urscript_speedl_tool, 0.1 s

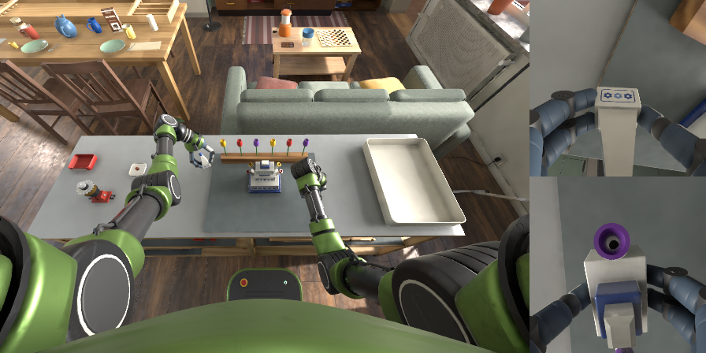R 212 855 396, 0 100 -1, -99 0 -15, 36, tips 0 -26 145, 12 27 146, -12 27 147. L -281 805 533, 18 96 -23, 94 -9 33, 30, tips 0 23 144, 12 -25 146, -12 -24 147. Base. Head 0 60. Camera 1734, 0 87 49, 100 0 0

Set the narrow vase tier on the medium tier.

speedl(in_tool([-0.059, 0.070, -0.203, 0.00, 0.01, -0.96]), a=5) # right
rq_move(212) # right
set_thumb([0.000, 0.000, 0.000]) # right
set_index([0.000, 0.000, 0.000]) # right
set_middle([0.000, 0.000, 0.000]) # right
speedl(in_tool([0.000, 0.000, 0.000, 0.00, 0.00, 0.00]), a=5) # left
rq_move(224) # left
set_thumb([0.000, 0.000, 0.000]) # left
set_index([0.000, 0.000, 0.000]) # left
set_middle([0.000, 0.000, 0.000]) # left
set_base([0.000, 0.000, 0.00])
set_head([0.00, 0.00])
